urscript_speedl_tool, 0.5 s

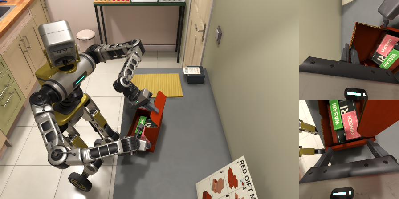R -55 975 641, 14 81 57, 97 0 -24, 104. L 28 804 710, 73 66 -19, -64 75 16, 5. Base. Camera 1053, 0 71 70, 100 0 0

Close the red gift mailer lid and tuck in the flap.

speedl(in_tool([0.007, 0.003, -0.014, 0.01, 0.03, 0.01]), a=5) # right
rq_move(13) # right
speedl(in_tool([0.000, 0.000, -0.001, 0.02, 0.00, 0.00]), a=5) # left
rq_move(243) # left
set_base([0.000, 0.000, 0.000])
